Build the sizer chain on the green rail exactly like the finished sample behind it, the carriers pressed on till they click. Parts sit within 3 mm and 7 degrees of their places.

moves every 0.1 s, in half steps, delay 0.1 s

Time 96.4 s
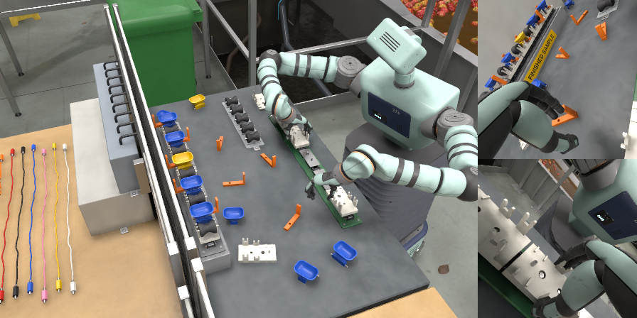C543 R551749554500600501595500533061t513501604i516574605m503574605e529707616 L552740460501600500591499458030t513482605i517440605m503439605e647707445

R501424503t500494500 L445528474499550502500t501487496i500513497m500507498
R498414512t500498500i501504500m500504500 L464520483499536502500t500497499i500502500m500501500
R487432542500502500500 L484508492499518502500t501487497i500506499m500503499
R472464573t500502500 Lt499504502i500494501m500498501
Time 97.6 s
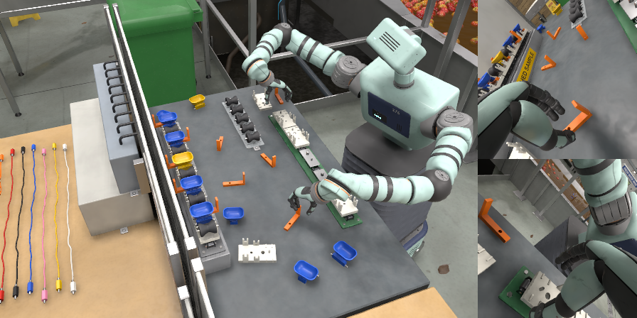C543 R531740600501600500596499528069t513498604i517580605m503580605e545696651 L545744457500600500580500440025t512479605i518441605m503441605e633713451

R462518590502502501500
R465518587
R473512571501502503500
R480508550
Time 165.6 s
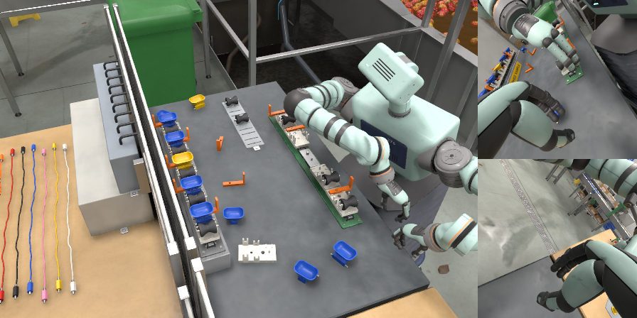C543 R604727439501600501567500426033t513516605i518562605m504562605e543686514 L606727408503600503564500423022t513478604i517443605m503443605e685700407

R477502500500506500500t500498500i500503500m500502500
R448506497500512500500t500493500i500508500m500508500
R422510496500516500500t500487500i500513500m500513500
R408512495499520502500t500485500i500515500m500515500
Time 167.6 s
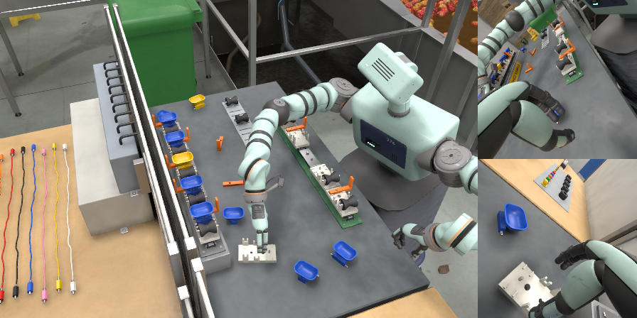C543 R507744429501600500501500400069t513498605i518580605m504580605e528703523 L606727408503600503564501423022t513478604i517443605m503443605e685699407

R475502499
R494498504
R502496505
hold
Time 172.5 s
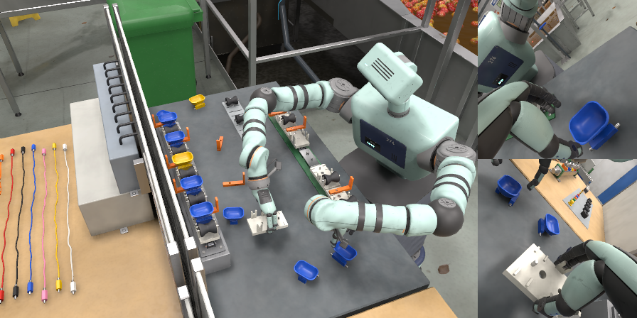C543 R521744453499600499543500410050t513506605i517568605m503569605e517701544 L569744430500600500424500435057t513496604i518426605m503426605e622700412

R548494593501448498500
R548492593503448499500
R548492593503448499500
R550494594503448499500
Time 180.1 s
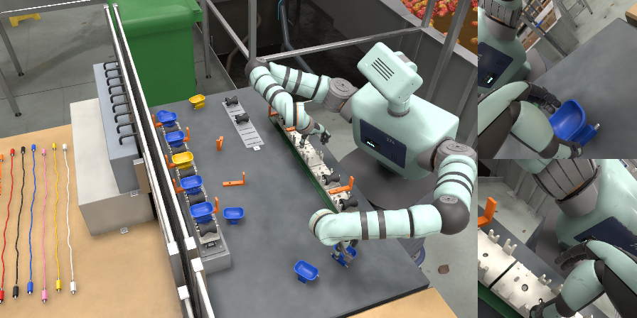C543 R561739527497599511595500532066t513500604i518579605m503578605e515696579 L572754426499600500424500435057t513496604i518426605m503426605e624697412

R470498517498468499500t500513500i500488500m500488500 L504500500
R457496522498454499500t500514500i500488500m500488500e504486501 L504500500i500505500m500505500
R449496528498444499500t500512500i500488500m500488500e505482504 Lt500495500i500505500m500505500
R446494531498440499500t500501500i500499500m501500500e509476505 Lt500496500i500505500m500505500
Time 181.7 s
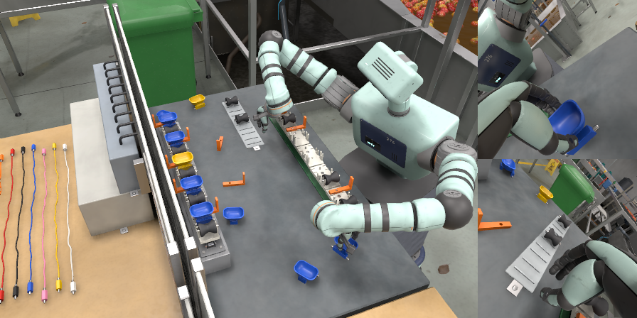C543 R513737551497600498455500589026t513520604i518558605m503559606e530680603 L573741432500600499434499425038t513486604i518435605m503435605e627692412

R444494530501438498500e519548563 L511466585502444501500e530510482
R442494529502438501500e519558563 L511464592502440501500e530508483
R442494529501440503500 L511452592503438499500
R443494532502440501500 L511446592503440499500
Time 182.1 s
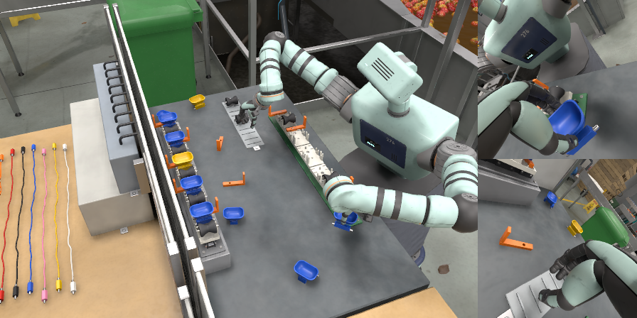C543 R500737557500600498420501560027t513520605i518559605m503559606e535692617 L574732451500600498472498404038t513486604i518435605m503435605e634692409

R443494532502438501500 L511446592502440501500
R444504530502438501500 L511456592502440501500
R447516527501444503500e533530536 L511472590504442501500
R466530517499462502500 L509514572504452501500t502479495
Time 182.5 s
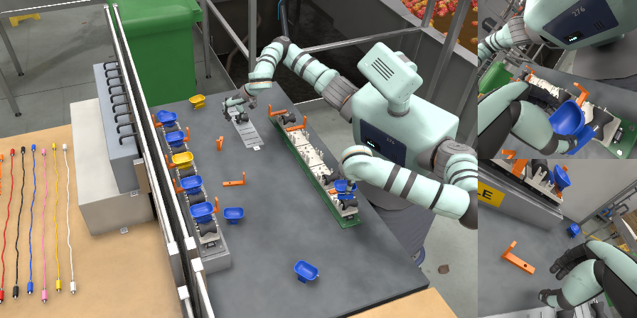C543 R488739564501600500402501520027t513520605i518559605m503559606e543701627 L576724471500600498516498401038t513486604i518435605m503435605e638688409

R486538508499484502500 L508552552502466501500
R497524501 L505562526502482501500
R501506498499498502500 L504552508
L504530501502498501500
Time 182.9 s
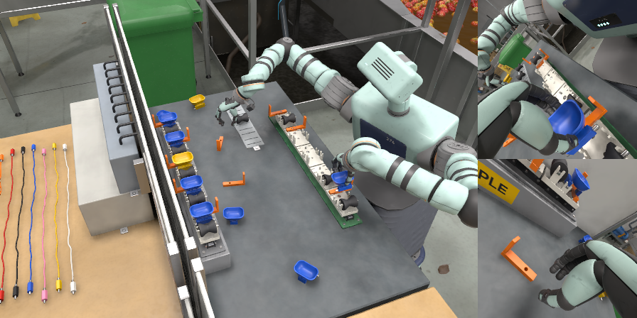C543 R486745564500600500401500512027t513520605i518559605m503559606e544702629 L577736478500600499531499405038t513486604i518435605m503435605e637690408

R504496501
hold
hold
hold
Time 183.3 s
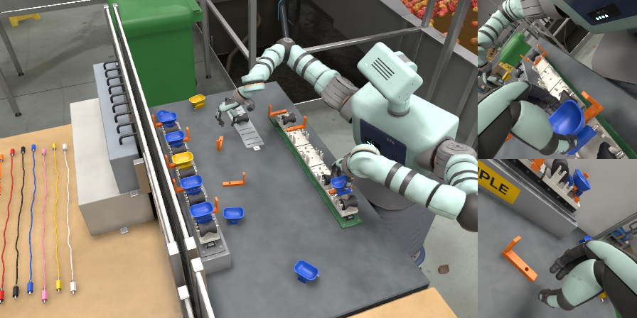C543 R486745565500600500401500512027t513520605i518559605m503559606e545703629 L577737478500600499532499405038t513486604i518435605m503435605e637691408

hold
R503494499 L503498499
R503494499 L501498496
hold
hold
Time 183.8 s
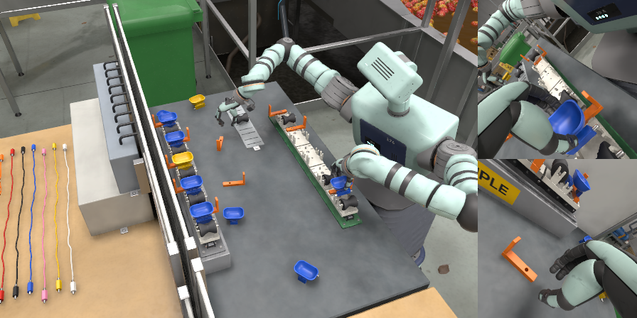C543 R486744564500600500401500512027t513520605i518559605m503559606e545702629 L577737478500600500532499405038t513486604i518435605m503435605e637691408

hold
R484526479 L501504498504500489500
R468554460 L499510497508502478500
R468552467 L493510495508500484500
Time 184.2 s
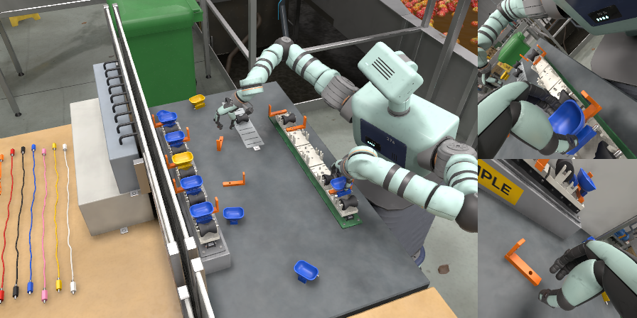C543 R482750560500600500401500512027t513520605i518559605m503559606e540699624 L577738478509600503531500405038t513486604i518435605m503435605e635693408

R477536483 L495506496
R493522495 L502504501498500506500
R502514501 L507504503496500511500
R504512501 L512504502494500515500
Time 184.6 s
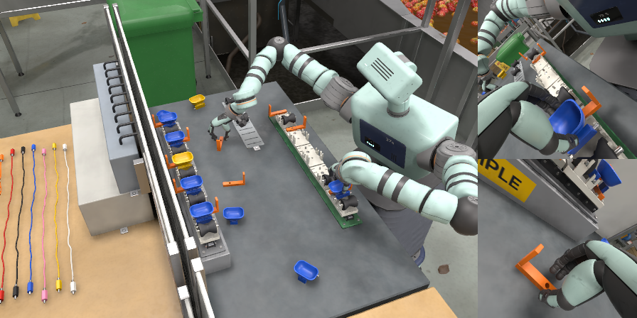C543 R479758558500600500401500512027t513520605i518559605m503559606e537697621 L576740477506600502532500405038t514486604i518435605m503435605e635694408

R503512499 L512504502494500515500
R503506499 L510504502496500509500
L506502500
hold
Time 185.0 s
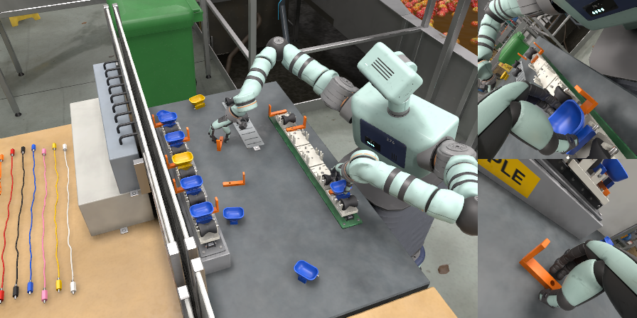C543 R479760558500600500401500512027t513520605i518559605m503559606e536697620 L577741478500600500531500405038t513486604i518435605m503435605e637693407

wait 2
R503496499502502501500t500504500i500498500m500496500 Lt502484497i499511498m500506499
Rt500506500i500495500m500494500 L504494501t501495500i500504500m500502500
Rt500506500m500494499 Lt500501500i500499500m500499500
Rt500505500i500495500m500494499 Lt500501500i500499500m500499500
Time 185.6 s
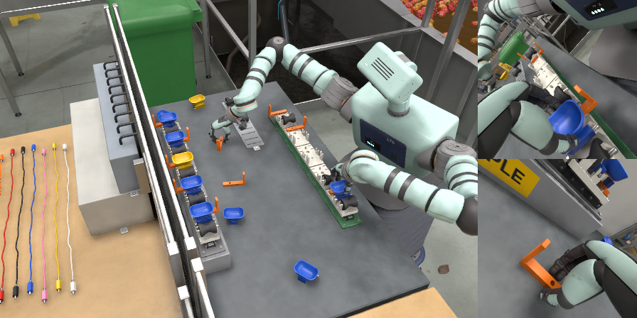C543 R478760558500600501401500513017t513525605i518555605m503554606e536697620 L577741478500600500531500405040t513487605i518434605m503434605e637693407

Rt500505500i500495500m500494500 Lt500501500i500498500m500498500
Rt500505500i500495500 L503494499t500502500i500498500m500498500
Rt499500500i500495500m500501500 L500474494t500506500i500494500m500495500
Rt500505498i500498499m500498498 L496454483m500494500
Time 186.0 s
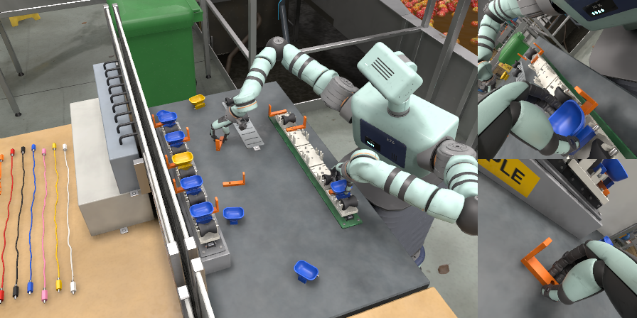C543 R478759558500600501401500513011t513527605i518551606m503550606e536697620 L577739477500600500532500405047t513490605i518431605m503431605e638692407

Rt501512496i499494498m500495498 L481456454i500497500m500496500e513488500
Rt502518493i499491496m500493497 L467470423t500501500m500499500e512500496
Rt502518493i499489495 L460482408e505504498
R503492499i500489496 L459486404e496506499
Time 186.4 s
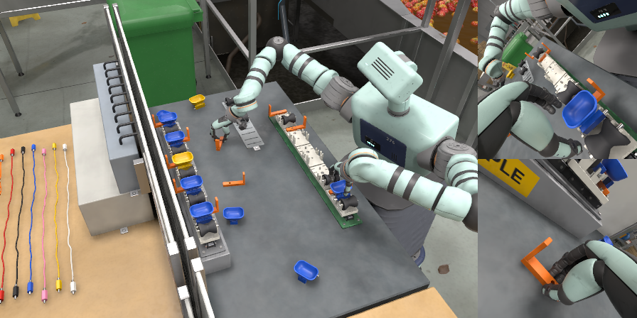C543 R479760558500600501401500513009t513529604i517550605m503550605e536697620 L572732465500600500531500405053t513494604i518428605m503427605e640691407

R504470500t501517494m501493497 L459488404
R512444496500502500500 L459488405
R537434482500512500500i499489496 L459488405
R559436467500522500500 L459488405
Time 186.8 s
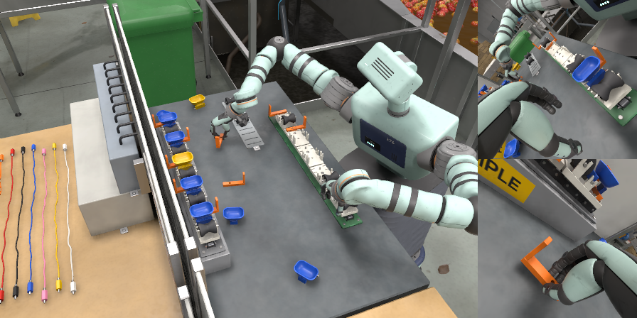C543 R480752557500600500401500515009t513529604i518550605m503550605e537696620 L562730444500600501531501405053t513494604i518428605m503428605e637693408

R579454455500528500500 L457488403
R590472448500532500500 L459488405
R592482447500532500500 L469490424
R594486448501534498500 L477494447
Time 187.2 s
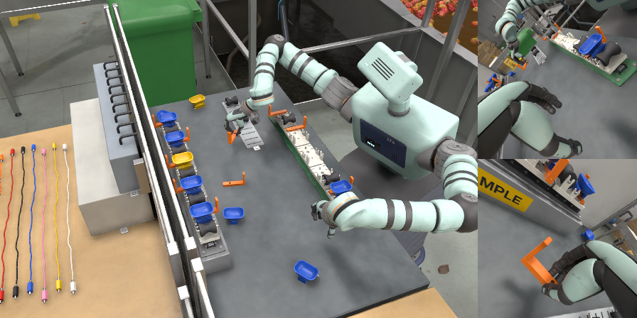C543 R497744547499600500406499535009t513529604i518550605m503550605e531689611 L552728424500600501531501405053t513494604i518428605m503428605e627693411

R596484449501534498500 L489494472
R595484446501534498500
R595484446501534498500
R595484446500534500500
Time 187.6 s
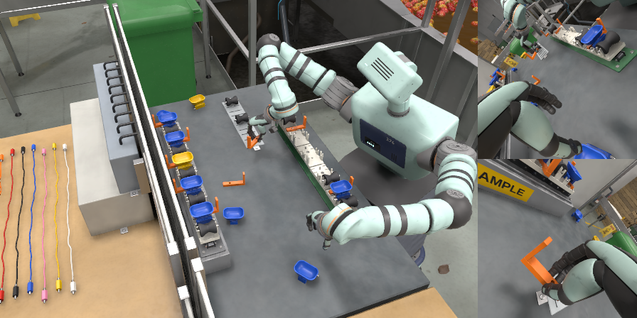C543 R520741534499600500420499560009t513529604i518550605m503550605e525680590 L550727419500600500531500405053t513494604i518428605m503428605e625693413

R594484448500534500500
R594484448501534498500
R594484448499534497500
R594484448499534497500e507498391
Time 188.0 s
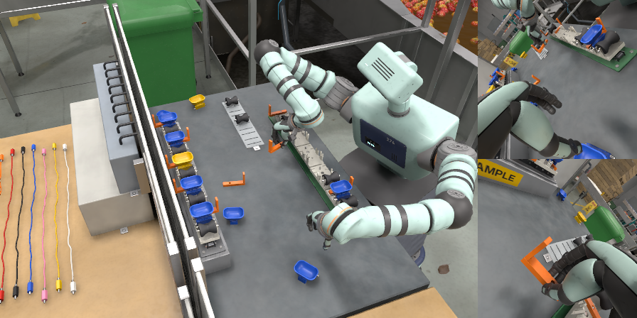C543 R540738522499600500438499578009t513529604i518550605m503550605e523676566 L550727419500600500531500405053t513494604i518428605m503428605e625693413

R594484448501534498500e518494394
R594488448501532498500e519506398 L503498503
R587510451499530497500
R575532460498528499500
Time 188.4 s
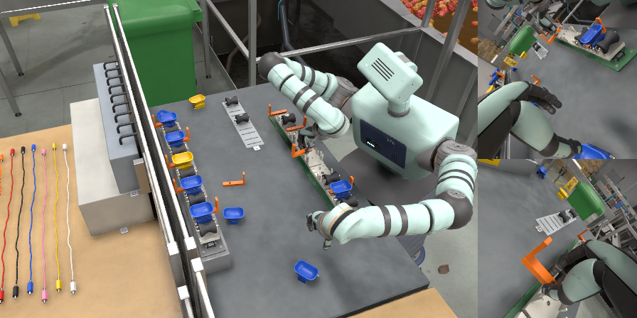C543 R560737511499600501458499591009t513529604i518550605m503550605e526678543 L550727419500600500531500405053t513494604i518428605m503428605e625693413

R545546476500518500500
R517546494
R504528501
hold
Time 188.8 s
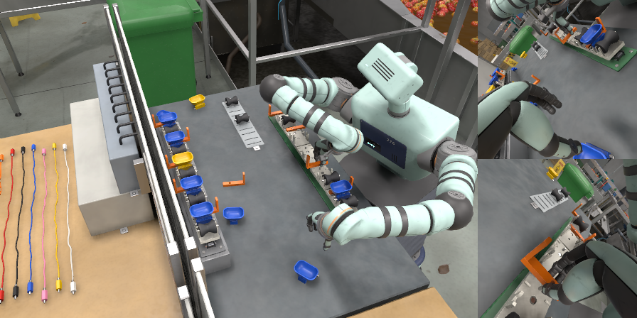C543 R565745508499600501466499594009t513529604i518550605m503550605e526688534 L550727418500600500532500405053t513494604i518428605m503428605e625693413

R503500503
hold
hold
hold
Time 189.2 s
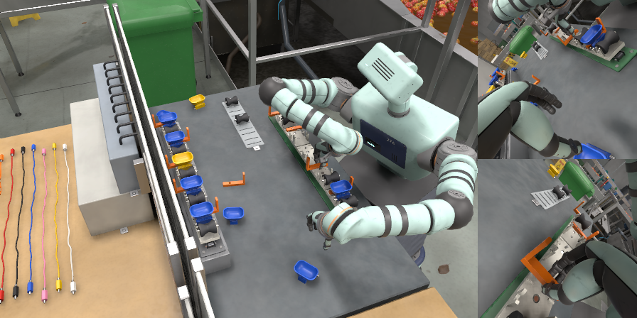C543 R566746508499600501466499594009t513529604i518550605m503550605e526688534 L550727419500600500532500405053t513494604i518428605m503428605e625693413

R499498504 L502496505
L502496507
hold
R501498503
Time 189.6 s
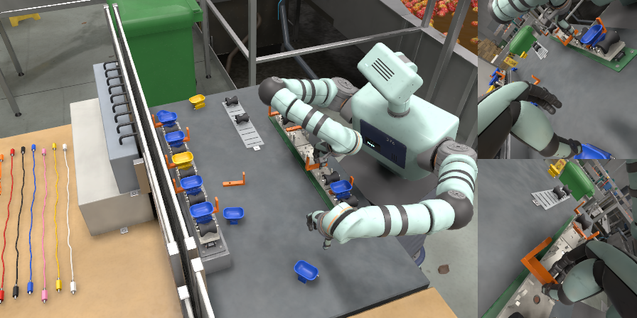C543 R565746508500600501466499594009t513529604i518550605m503550605e526688535 L550727419500600500531500405053t513494604i518428605m503428605e625693413

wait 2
R503502503506494500500
R505504504513488500500
R504506501516492502500
R503506499516498504500
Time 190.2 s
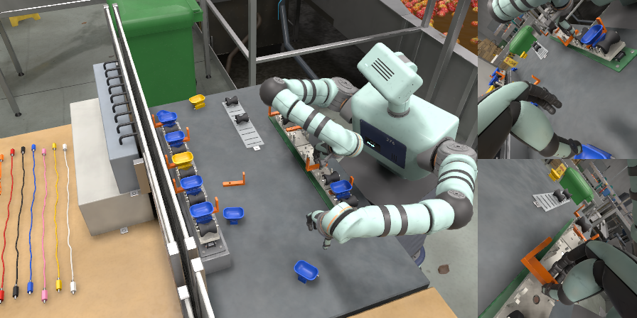C543 R566747508499600509461491591009t513529604i518550605m503550605e528687531 L550727419500600500531500405053t513494604i518428605m503428605e625693413

R502506501515500506500
R501508503511500506500
R502506501501500503500e505496493
R502502501491500496500e495496509
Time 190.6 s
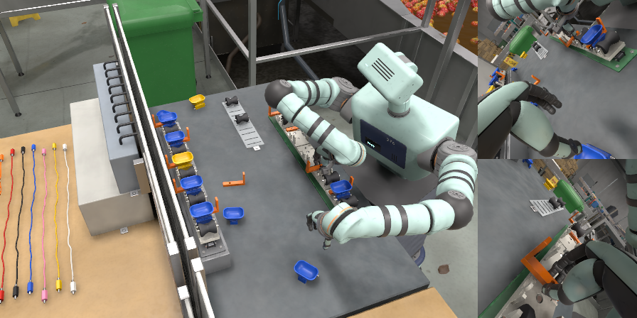C543 R566749508496599516461483591009t513528604i518550605m503549605e531686528 L550727419500600500532500405053t513494604i518428605m503428605e625693413

R500502506479500492500e479504528
R499504508474500490500
R500500506483500494500
hold
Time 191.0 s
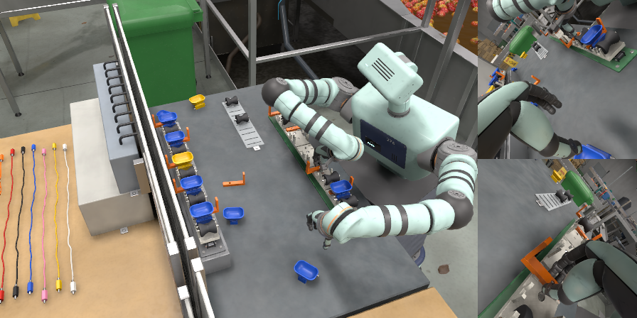C543 R566750509501600502461498592009t513529604i518550605m503550605e526688534 L550727419500600500532500405053t513494604i518428605m503428605e625693412

hold
Rt500513496i499492497m500495498
R501496503t500504499i500497499m500498499
R501496503498500499500t500499500i500501500m500501500
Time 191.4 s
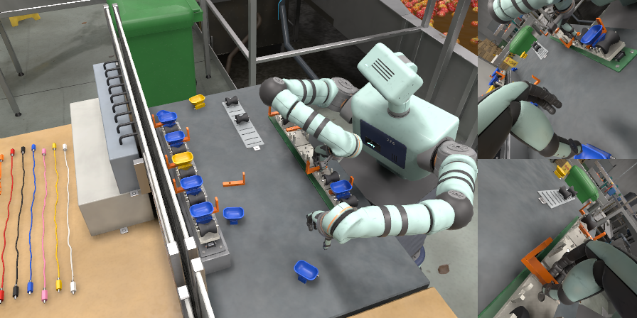C543 R566750509501600502461499592010t513527605i518550605m503550605e526688534 L550727419500600500531500405053t513494604i518428605m503428605e625693412

Rt500499500
Rt500499500i500502500m500502500
R501494503t500498500i500502500m500503500
R501474503t500495500i500505500m500506500
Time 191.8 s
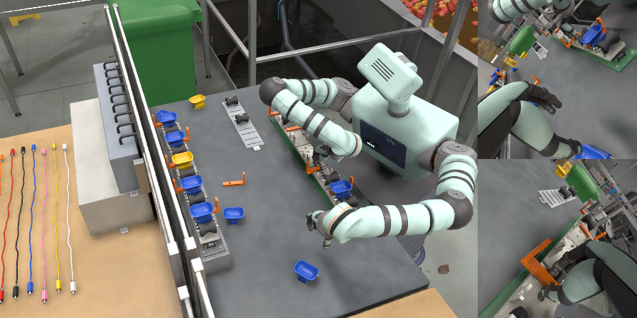C543 R566749509501600501461500592015t513525605i518553605m503553605e526688534 L550727419500600500532500405053t513494604i518428605m503428605e625693412

R501450503
R501426503
R501412503
R501424503
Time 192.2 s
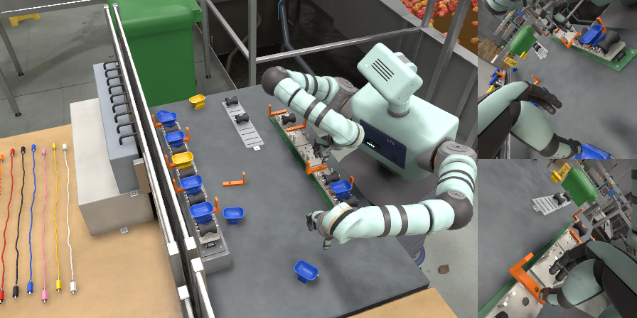C543 R566733509501600501460500592023t513521605i518557605m503557605e530676539 L550727419500600500531500405053t513494604i518428605m503428605e625693412

R501446503
R501470503
hold
hold
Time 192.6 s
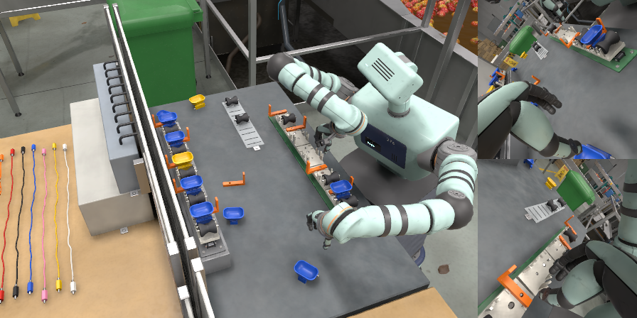C543 R566727509501600501461500592023t513521605i518557605m503557605e532671542 L550727419500600500531500405053t513494604i518428605m503428605e625693413

hold
hold
B498494500
B494482500
B490469499
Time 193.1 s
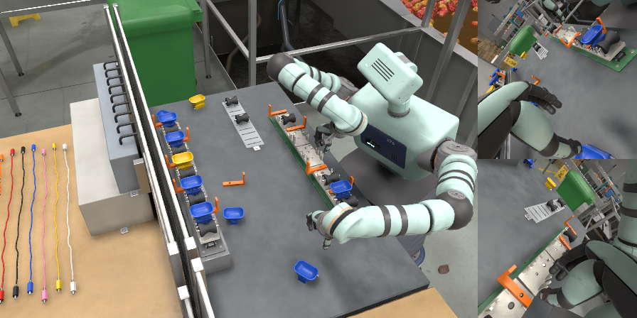C543 R565728509501600502461499592023t513521605i518557605m503557605e531671545 L550728420500600501532501405053t513494604i518428605m503428605e624693416

B487459499
B484451499
B482445498
B481442498
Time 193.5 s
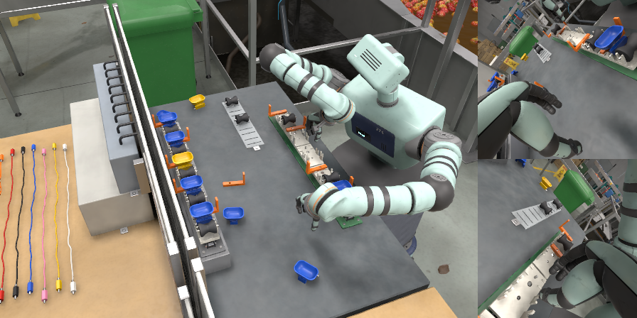C543 R556728533502600501461500592023t513521605i518557605m503557605e524671567 L540727444500600500531500405053t513494604i518428605m503428605e616693436

B481441499
B482445499
B484451498
B487459498
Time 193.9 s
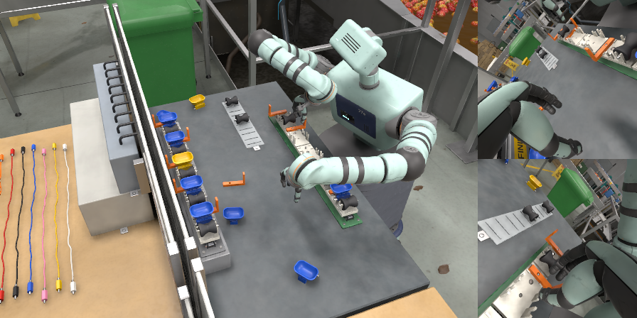C543 R550727556501600501461500592023t513521605i518557605m503557605e515671591 L533726466500600499531500405053t513494604i518428605m503428605e606693461

B490469499
B494482500
hold
hold
